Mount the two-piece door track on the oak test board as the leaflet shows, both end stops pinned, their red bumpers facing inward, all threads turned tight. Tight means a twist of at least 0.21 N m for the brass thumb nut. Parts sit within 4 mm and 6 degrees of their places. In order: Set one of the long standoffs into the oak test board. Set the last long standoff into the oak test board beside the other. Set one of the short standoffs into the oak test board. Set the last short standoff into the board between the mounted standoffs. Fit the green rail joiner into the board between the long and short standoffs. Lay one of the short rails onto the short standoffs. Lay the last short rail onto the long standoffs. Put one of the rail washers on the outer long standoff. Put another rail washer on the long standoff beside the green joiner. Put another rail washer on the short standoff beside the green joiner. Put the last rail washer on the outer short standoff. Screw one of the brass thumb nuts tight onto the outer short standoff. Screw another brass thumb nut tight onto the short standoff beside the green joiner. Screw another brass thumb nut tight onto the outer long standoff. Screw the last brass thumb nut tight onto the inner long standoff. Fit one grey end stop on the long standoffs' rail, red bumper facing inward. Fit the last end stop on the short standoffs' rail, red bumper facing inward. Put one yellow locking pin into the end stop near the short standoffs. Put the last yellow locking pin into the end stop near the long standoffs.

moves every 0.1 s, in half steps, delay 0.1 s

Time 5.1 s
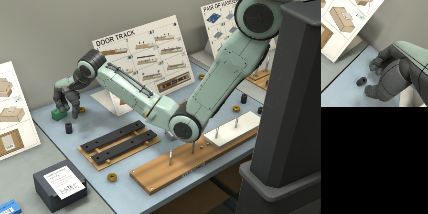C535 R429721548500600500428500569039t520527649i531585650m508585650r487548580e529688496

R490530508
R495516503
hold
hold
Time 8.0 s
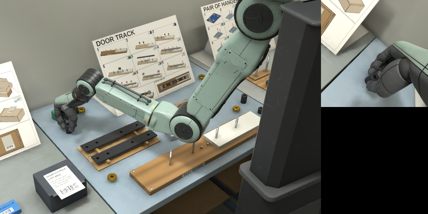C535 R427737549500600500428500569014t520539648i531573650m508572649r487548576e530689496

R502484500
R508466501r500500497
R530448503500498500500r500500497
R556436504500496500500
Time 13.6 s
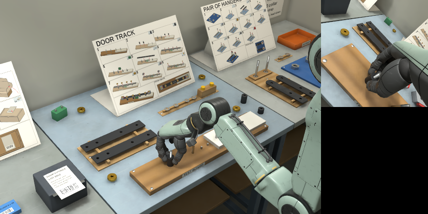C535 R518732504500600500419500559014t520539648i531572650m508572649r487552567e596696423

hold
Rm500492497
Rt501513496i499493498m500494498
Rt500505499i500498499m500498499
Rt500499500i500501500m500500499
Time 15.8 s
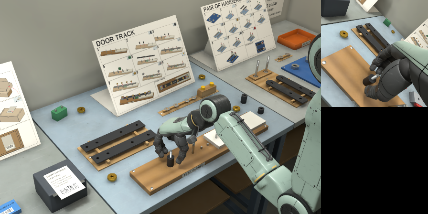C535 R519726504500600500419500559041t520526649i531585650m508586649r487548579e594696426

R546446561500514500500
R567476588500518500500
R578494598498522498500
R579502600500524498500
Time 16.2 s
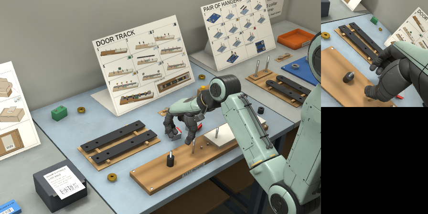C535 R530716519499600500427500568041t520526649i531585650m508586649r487548579e590696434

R577504602500522498500
R577506600500522498500
R579506600502524498500
R577506600502524498500
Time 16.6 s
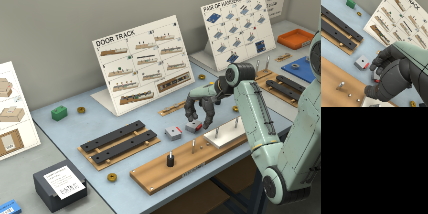C535 R547717541500600499440501580041t520526649i531585650m508586649r487548579e589694446

R577506602502522498500
R577506602502522498500
R579506602502524498500
R579506600502524498500
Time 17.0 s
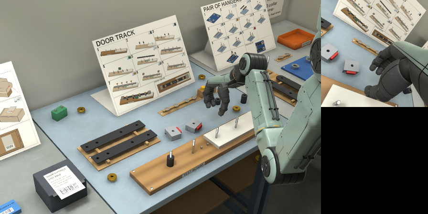C535 R564718563500600499454501589041t520526649i531585650m508586649r487548579e591690461

R577506600502522498500
R577504602502522498500
R577506602502524498500
R577510600502524498500
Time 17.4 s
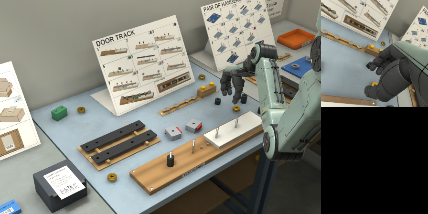C535 R581720585500600499470501595041t520526649i531586650m508586649r487548579e595682478

R569520590502520498500
R559528576502518498500
R538534550502512498500
R516532525502506498500
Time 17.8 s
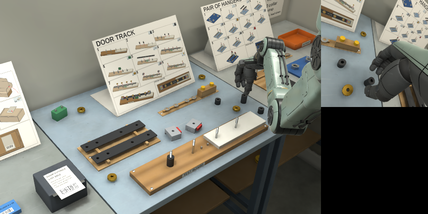C535 R595725604500600498484502599041t520526649i531586650m508586649r487548579e599673491

R502520509
hold
R498502500
R500502500502500500500
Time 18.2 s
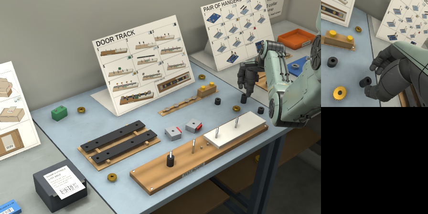C535 R596728606500600499485501599041t520526649i531586650m508586649r487548579e599673491

hold
R500502500
R498510500
R496522497
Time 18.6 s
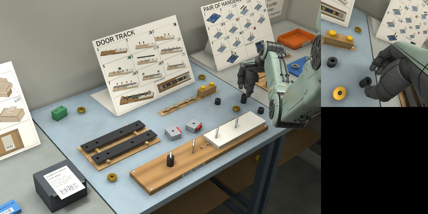C535 R596729606500600500486500599041t520526649i531586650m508586649r487548579e599673491

R498530500502500500500
R498532500
R500524500
R500516500
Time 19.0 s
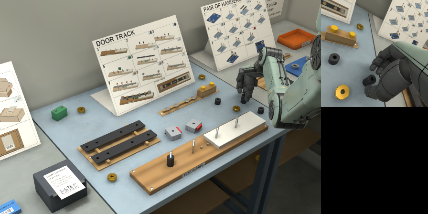C535 R596735606500600500485500599041t520526649i531586650m508586649r487548579e599673491

R500508500
hold
hold
Rt500502500i500499500
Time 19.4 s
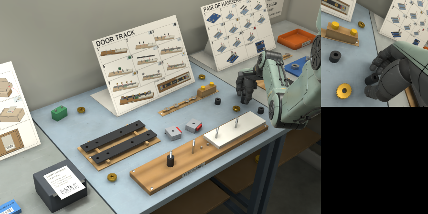C535 R596737606500600501485499599040t520526649i531585650m508586649r487548579e599673491

Rt500505500i500495500m500496500
hold
Rt500505500i500495500
Rt500504500i500495500m500496500
Rt500504500i500495500m500496501
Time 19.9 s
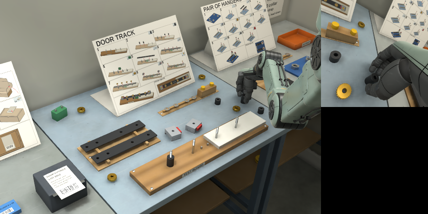C535 R596737606500600501485499599029t520532649i531579650m508582649r487548579e599673491

Rt500504500i500495500
Rt499504500i500495500m500496500
Rt499504500i500495500m500495500
Rt500504500i500495500m500495500
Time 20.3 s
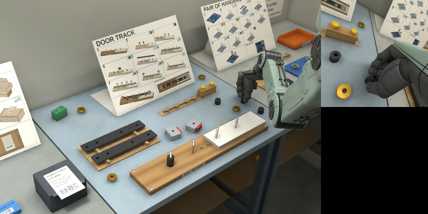C535 R596737606500600501485499599019t519536649i531573650m508577650r487548579e599673491

Rt500499500i500499500m500495500
Rm500495500
Rt500502499i499498499m500499499
Rt501511498i499494499m500498499r500500499
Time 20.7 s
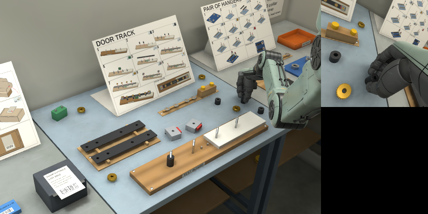C535 R596737606500600501486499599018t519535649i531572650m508572650r487548579e599673491

Rt502517496i499492498m500496498r500500496
Rt501514497i499493498
R500498498t502514496i499492497m500494497r500500496
R497486495r500500497
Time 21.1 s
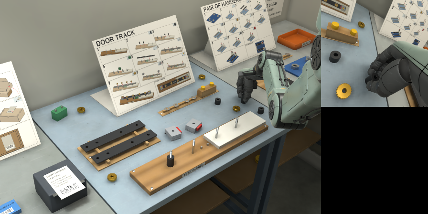C535 R596737605500600500485500599014t519538649i531571650m508573650r487549575e599673490

R492472490t502514496m500493497r500500497
R477462469500496500500r500500497
R463460446500492500500t502516495i498492497m500493497r500501497
R451464426498490500500t502518494i497491497m500492496r500501497
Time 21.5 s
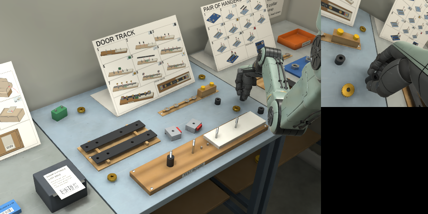C535 R591729599500600501483499598014t519539649i532571650m508573650r487549572e597678484

R442470416498488500500t502519494r500501497
R435474409498488500500i498490497m499491496r500501497
R433476402498488502500
R431476400498486502500
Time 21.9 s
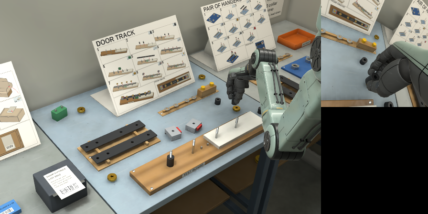C535 R578723579500600501474499597013t519539648i531571650m508573649r487550568e593688467

R431478400498486500500r499502499
R431476400498486500500
R431476400498486502500
R431478400498486502500
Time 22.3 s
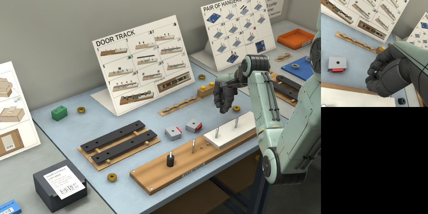C535 R563718557500600501464499593013t519539648i531570650m507573649r486552567e590693451

R431478400498486502500
R431476400498486502500
R429478399496486499500
R432482404496488499500
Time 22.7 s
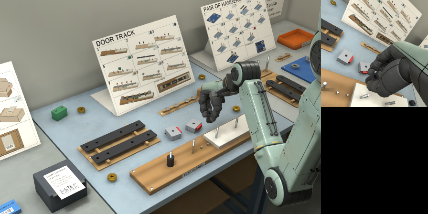C535 R548713535500600501455499589013t519539648i531570650m507573649r486552567e590696438

R439488411498488502500
R453498432498490502500
R470510456498494502500
R484512479
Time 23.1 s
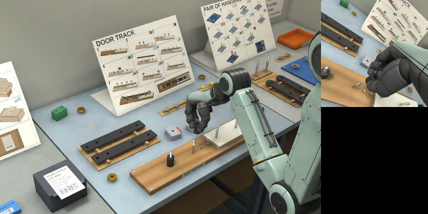C535 R538712520500600500449500586013t519539648i531570650m507573649r486552567e592696429

R493506493
hold
R500500500500498500500
hold
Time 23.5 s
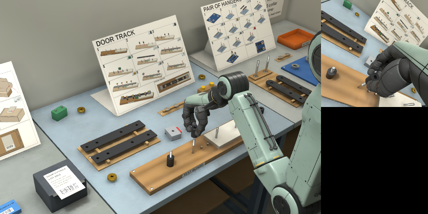C535 R537713519500600500449500586013t519539648i531570650m507573649r486552567e592696428

hold
R500504500
R500512498
R500516498
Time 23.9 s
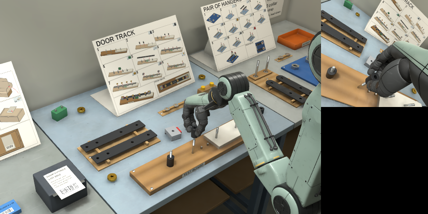C535 R537714519500600500449500586013t519539648i531570650m507573649r486552567e593696428

R500518498
R500520500
R500526500i497490496m500492497
R500534500
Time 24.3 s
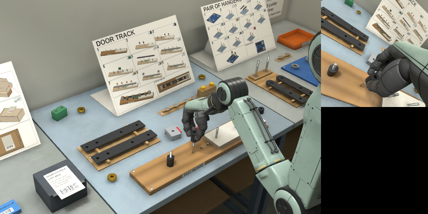C535 R537720519500600500449500586013t519539648i531570650m507573649r486552567e594696426

R500542498
R500544498
R500540500
R500530500
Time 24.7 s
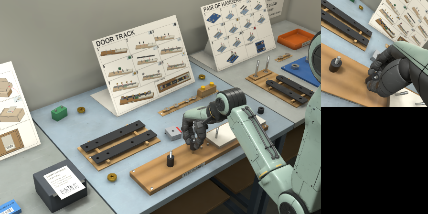C535 R537729519500600500449500586013t519539648i531571650m507573650r486552567e596696423

R500520500
R500510500
hold
hold
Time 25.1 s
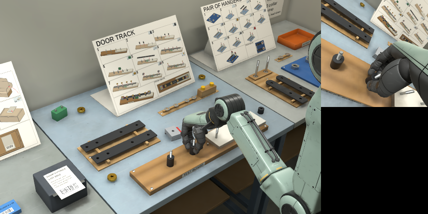C535 R537732518500600500449500586013t519539648i531570650m507573650r486552567e596696422

Rt502517494
Rt501508498i499495499m500496499
R500500500t500499500i500501500m500500501
Rm500501500
hold
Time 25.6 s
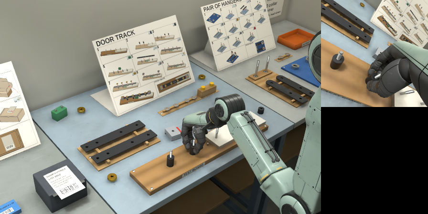C535 R537732519500600500449500586016t519537649i531572650m507573650r486552567e596696422

Rt500500499i500501500m500501499
Rt500499500i500502500m500502500
Rt500495500i500506500m500506500r500499501
Rt501491500i500511500m500510500r500498506
Rt501490500i500511500m501510500
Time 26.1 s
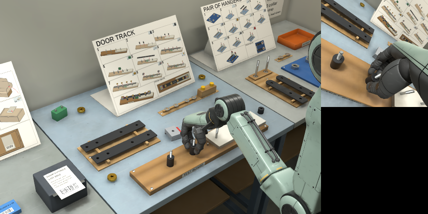C535 R537732518500600500449500586024t519534649i531576650m507578650r486552568e596696422

Rt501494500m501506500r501499506
Rr501499506
Rr501499506
Rr500499505
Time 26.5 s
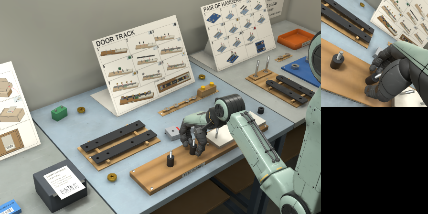C535 R537732519500600500449500586040t520526649i531585650m508586650r487549576e596696422

hold
hold
R500480500
R502458502
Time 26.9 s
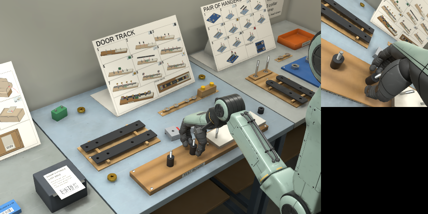C535 R537731518500600500449500586040t520526649i531585650m508586650r487549580e596696422

R507440518500504500500
R514432537498510500500
R527456574498520500500
R540490605500528500500
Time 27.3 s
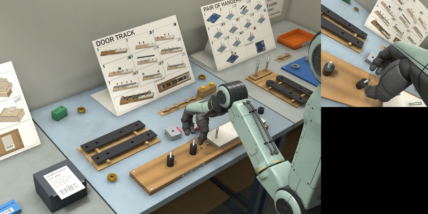C535 R539718524500600500453500588040t520526649i531585650m508586650r487549580e591696432

R547510619500532498500
R547518620500534498500
R545520618502534500500
R545520618502532500500
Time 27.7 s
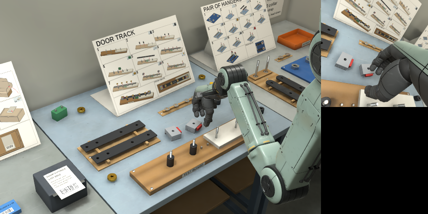C535 R549720550500600499476501597040t520526649i531585650m508586650r487549580e586693449

R547520619502532498500
R547520619502532498500
R546522616502532498500
R544520612502532498500
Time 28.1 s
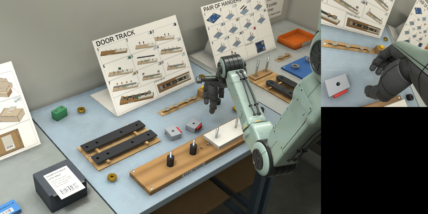C535 R559725576499600498500502600040t520526649i531585650m508586650r487549580e584687468

R540520603502530498500
R536522592504526499500
R526522570504518499500
R516520544502512498500
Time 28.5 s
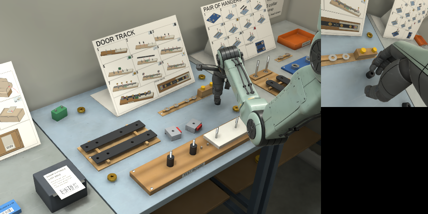C535 R567729598500600499521501598040t520526649i531585650m508586650r487549580e582677485

R508514522
hold
hold
hold
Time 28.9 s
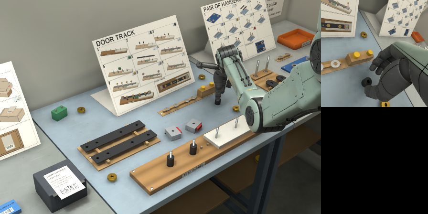C535 R569732602500600499524501597040t520526649i531585650m508586650r487549580e582675488

hold
R500512500502502500500
R500524500
R500530498
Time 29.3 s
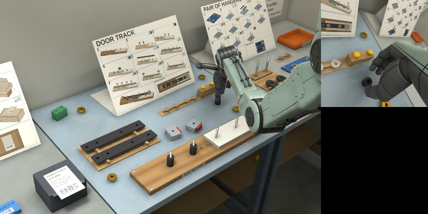C535 R569733602500600500525500597040t520526649i531585650m508586650r487549580e582675487

R500528500
R500524500
R500514500
R500508500
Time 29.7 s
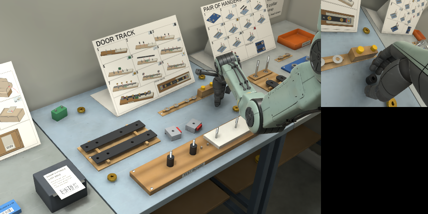C535 R569739602500600500525500597040t520526649i531585650m508586650r487549580e582675487

R500502500
hold
hold
Rt500502500i500498500m500498500
Rt500505500i500495500m500495500
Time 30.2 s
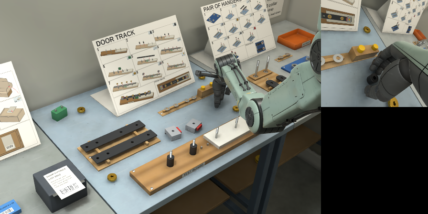C535 R569740602500600500525500597040t520527649i531585650m508586650r487549580e582675487

Ri500495500m500495500
Rt500504500i500495500m500495500
Rt500504500i500495500m500495500
Ri500495500m500495500
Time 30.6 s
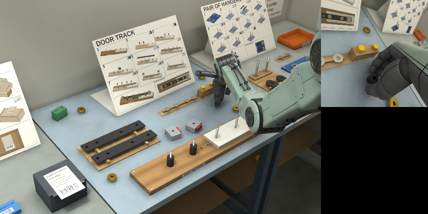C535 R569740602500600500525500597026t520533649i531578650m508578650r487549580e582675487

Rt500504500i500494500m500495500
Rt500504500i500494500m500495500
Rt500504500i500494500m500495500
Rt499504500i500494500m500495500
